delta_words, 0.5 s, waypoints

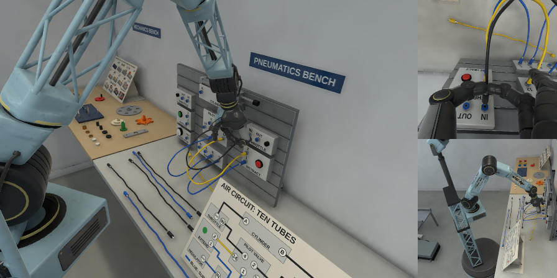R 132 494 870, 26 94 22, -64 0 77, 0, tips 0 -12 159, 30 94 176, 0 8 160, -30 95 176. Base. Camera 769, 3 49 87, 100 -5 0

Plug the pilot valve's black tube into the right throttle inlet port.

R right 8 down 2 away 8 tipaway 0t500517488i500500501m500473480r500500500 B500500499
